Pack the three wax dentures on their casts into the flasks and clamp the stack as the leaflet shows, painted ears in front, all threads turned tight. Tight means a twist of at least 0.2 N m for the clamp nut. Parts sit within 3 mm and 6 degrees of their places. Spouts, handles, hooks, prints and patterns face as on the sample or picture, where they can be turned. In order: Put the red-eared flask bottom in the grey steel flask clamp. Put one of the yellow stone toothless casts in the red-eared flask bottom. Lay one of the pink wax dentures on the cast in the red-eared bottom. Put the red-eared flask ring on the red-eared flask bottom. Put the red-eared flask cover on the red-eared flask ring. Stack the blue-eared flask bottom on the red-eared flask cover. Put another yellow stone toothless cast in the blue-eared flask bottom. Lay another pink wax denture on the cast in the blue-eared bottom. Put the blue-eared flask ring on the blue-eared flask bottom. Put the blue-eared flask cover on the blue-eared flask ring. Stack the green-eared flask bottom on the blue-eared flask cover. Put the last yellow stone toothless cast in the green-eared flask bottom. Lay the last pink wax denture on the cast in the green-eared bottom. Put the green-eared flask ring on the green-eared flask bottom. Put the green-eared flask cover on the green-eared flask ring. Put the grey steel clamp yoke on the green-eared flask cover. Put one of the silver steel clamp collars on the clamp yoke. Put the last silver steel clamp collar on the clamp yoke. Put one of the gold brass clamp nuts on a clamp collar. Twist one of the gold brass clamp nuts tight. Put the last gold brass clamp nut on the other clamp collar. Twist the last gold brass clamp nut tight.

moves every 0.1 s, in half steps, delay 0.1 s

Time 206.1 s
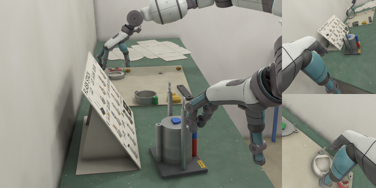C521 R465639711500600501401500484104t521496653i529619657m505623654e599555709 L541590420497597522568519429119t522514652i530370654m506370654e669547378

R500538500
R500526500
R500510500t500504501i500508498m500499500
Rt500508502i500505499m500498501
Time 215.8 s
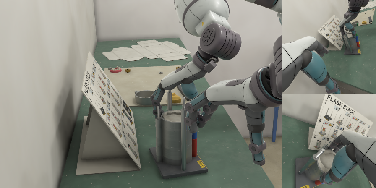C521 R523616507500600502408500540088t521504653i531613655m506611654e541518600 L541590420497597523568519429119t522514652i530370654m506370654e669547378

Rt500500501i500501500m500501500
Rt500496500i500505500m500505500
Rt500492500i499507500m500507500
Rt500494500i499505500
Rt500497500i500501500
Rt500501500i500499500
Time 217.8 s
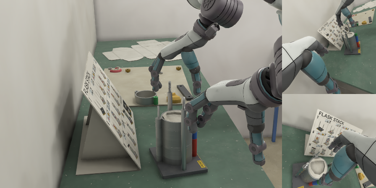C521 R523592509500600501408499540100t521498653i530618655m506618654e547504607 L541590420497597523568519429119t522514652i530370654m506370654e669547378

R506470586500474498500e523492616
R506490582500466498500e522506620
R505498570500462500500e523514612
R503502556500462500500e524518600
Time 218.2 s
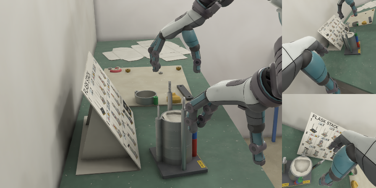C521 R524583525500600501403499523100t521498653i530618655m506618654e552501630 L541590420497597523568519429119t522514652i530370654m506370654e669547378

R503508548502462498500
R503506546500462500500
R502508546500462500500
R502508546500462498500
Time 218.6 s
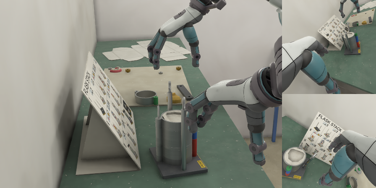C521 R525584536499600502400499494100t521498653i530618655m506618654e557506650 L541590420497597523568519429119t522514652i530370654m506370654e669547378

R503510546500462498500e534532583
R502510544498462500500e538534579
R502512542498462500500e540536578
R504514544500462498500
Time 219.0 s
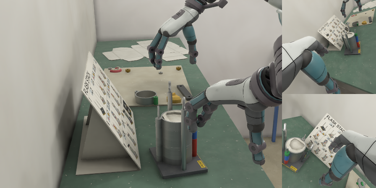C521 R525586546498600502406499466100t521498653i530618655m506618654e564513668 L541590420497597523568519429119t522514652i530370654m506370654e669547378

R502512544500462498500
R502514544500464498500
R502516542498464500500
R502516542498462500500e541534552
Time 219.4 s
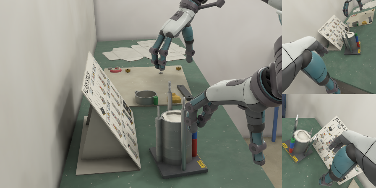C521 R526589555498600502419500442100t521498653i530618655m506618654e572521682 L541590420497597523568519429119t522514652i530370654m506370654e669547378

R502518542500462498500
R502518542500462498500
R502520540500462498500
R500520540500462500500
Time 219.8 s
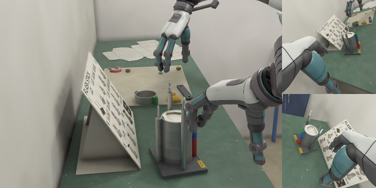C521 R527593564498600501438499421100t521498653i530618655m506618654e580529693 L542590420497597523568519429119t522514652i530370654m506370654e669547378

R500520542500462500500
R502520542500462500500
R502518540500462500500e520526520
R502520540500462498500e513524513
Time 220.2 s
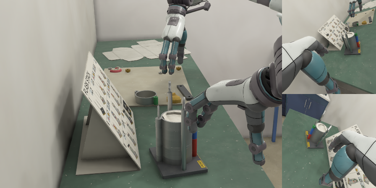C521 R527597573498600500462499407100t521498653i530618655m506618654e586537699 L541590420497597523568519429119t522514652i530370654m506370654e669547378

R502520540502462498500e509526511
R502522540502460500500e507526509
R500520540500462500500e505522508
R502520540500462498500
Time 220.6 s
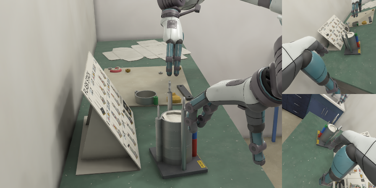C521 R528601581498600499490499400100t521498653i530618655m506618654e589542702 L541590420497597523568519429119t522514652i530370654m506370654e669547378

R502518542502462498500
R502520542502462500500
R500520540502462500500
R500522540502462500500e491506495
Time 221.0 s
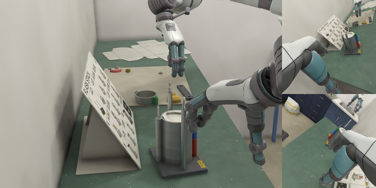C521 R528605590498600498518499402100t521498653i530618655m506618654e589547703 L541590420497597522568519429119t522514652i530370654m506370654e669547378

R500520540502462500500
R502518540502462500500
R502520540502462498500
R502520540502460498500
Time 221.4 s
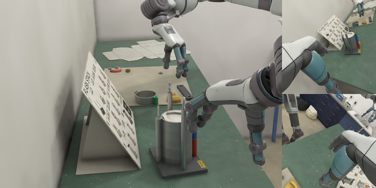C521 R529610599498600498545499410100t521498653i530618655m506618654e588549703 L541590420497597522568519429119t522514652i530370654m506370654e669547378

R502522540502460500500
R502524542504462500500e485502489
R500524542504462500500e487498491
R501526546502462500500
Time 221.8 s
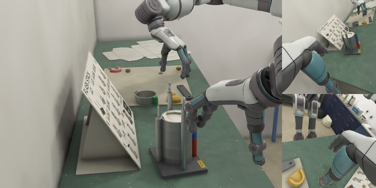C521 R529614607499600497568499427100t521498653i530618655m506618654e586551702 L541590420497597522568519429119t522514652i530370654m506370654e669547378

R501534554502462500500
R502546560504466500500
R502558560504470500500
R503550546502480500500
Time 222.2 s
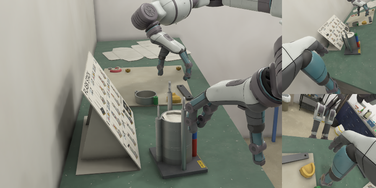C521 R530621618500600497585499448100t521498653i530618655m506618654e586554701 L541590420497597523568519429119t522514652i530370654m506370654e669547378

R502526524
Re500492500
hold
hold
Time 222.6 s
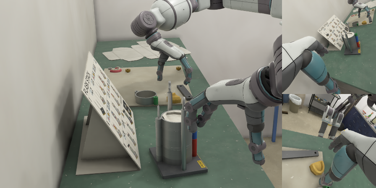C521 R530628625500600498590499455100t521498653i530618655m506618654e587556702 L541590420497597522568519429119t522514652i530370654m506370654e669547378

hold
R498514502
R500524502500498500500
R500520502
